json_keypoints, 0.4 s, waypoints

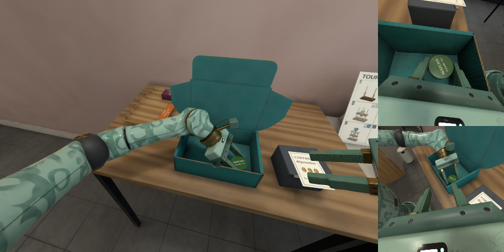R 425 -183 196, 28 78 -56, 94 -34 0, 50. L 518 -72 28, -13 -77 -62, -99 17 -1, 55. Base. Head 14 42. Camera 203 20 454, 72 18 -67, 24 -97 0
{"right": {"points": [391.7, -276.8, 263.6, 392.3, -171.4, 196.5, 458.1, -195.0, 196.3]}, "left": {"points": [533.5, 20.5, 103.3, 481.5, -65.8, 28.1, 555.4, -78.3, 28.7]}, "base": [0.0, 0.0, 0.000], "head": [0.245, 0.735]}

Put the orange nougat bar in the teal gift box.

{"right": {"points": [391.4, -276.6, 263.8, 392.0, -171.2, 196.6, 457.8, -194.8, 196.4]}, "left": {"points": [534.1, 21.1, 107.5, 477.4, -64.4, 32.3, 560.7, -78.5, 32.9]}, "base": [0.0, 0.1, 0.000], "head": [0.246, 0.736]}
